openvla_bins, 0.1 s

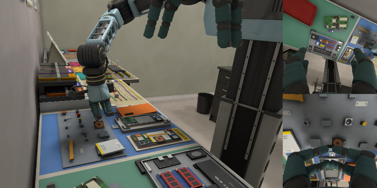R -133 86 683, 7 92 39, -42 -33 85, 6, tips 19 -10 109, 19 13 110, -19 6 107, -19 -6 108. L 73 -93 308, -7 94 32, -70 -28 66, 112, tips 19 66 131, 19 -66 131, -19 -66 131, -19 66 131. Base. Camera 356, 7 -94 -32

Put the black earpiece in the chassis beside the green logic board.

142 127 137 127 127 127 0 128 128 128 128 128 128 128 128 128 128 128 128 128 128 128 128 128 128 255 128 128 128 128 128 128 128 128 128 128 128 128 128 128 128
